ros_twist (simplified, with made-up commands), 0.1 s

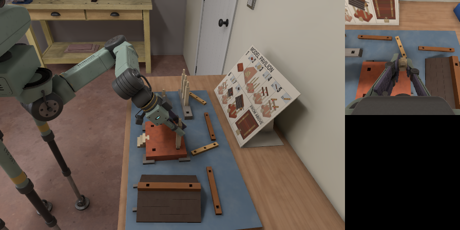R 716 -143 147, 64 -1 -77, 0 -100 1, 15. Base. Camera 614 -676 670, 11 76 -65, 99 -11 3

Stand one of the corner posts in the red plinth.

twist: {linear: {x: 0.001, y: 0.004, z: -0.047}, angular: {x: 0.03, y: -0.01, z: 0.02}}
gripper: {position: 0.000}
cmd_vel: {linear: {x: 0.000, y: 0.000}, angular: {z: 0.00}}
